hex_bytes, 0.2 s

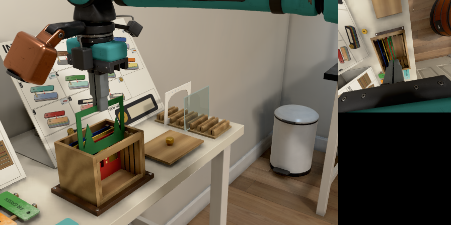R -133 266 688, -1 100 -1, 80 0 -60, 1. Camera 1247, 0 38 92, 100 1 0

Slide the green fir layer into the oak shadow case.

80A7FD97B800800800FFF
